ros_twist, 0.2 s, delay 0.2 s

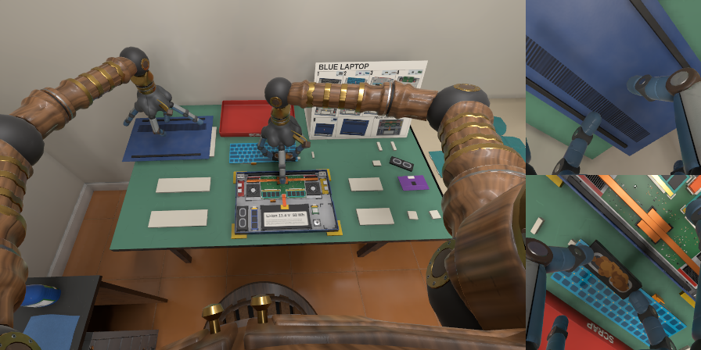R 634 -181 76, -3 -10 -99, 20 97 -10, 72, tips 0 -46 179, 115 0 177, 0 45 178, -115 0 177. L 854 258 78, 0 1 -100, -99 14 0, 54, tips 0 37 179, 146 0 157, 0 -37 178, -146 0 157. Base. Head -10 58. Camera 107 -12 816, 52 -9 -85, -17 -98 0

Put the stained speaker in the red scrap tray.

right_twist: {linear: {x: 0.229, y: -0.006, z: 0.003}, angular: {x: -0.03, y: 0.00, z: 0.03}}
right_gripper: {position: 0.057}
right_thumb: {thumb_x: 0.000, thumb_y: 0.000, thumb_z: 0.000}
right_index: {index_x: 0.000, index_y: 0.000, index_z: 0.000}
right_middle: {middle_x: 0.000, middle_y: 0.000, middle_z: 0.000}
right_ring: {ring_x: 0.000, ring_y: 0.000, ring_z: 0.000}
left_twist: {linear: {x: 0.000, y: 0.000, z: 0.000}, angular: {x: 0.00, y: 0.00, z: 0.00}}
left_gripper: {position: 0.055}
left_thumb: {thumb_x: 0.000, thumb_y: 0.000, thumb_z: 0.000}
left_index: {index_x: 0.000, index_y: 0.000, index_z: 0.000}
left_middle: {middle_x: 0.000, middle_y: 0.000, middle_z: 0.000}
left_ring: {ring_x: 0.000, ring_y: 0.000, ring_z: 0.000}
cmd_vel: {linear: {x: 0.000, y: 0.000}, angular: {z: 0.00}}
head: {pan: 0.00, tilt: 0.00}
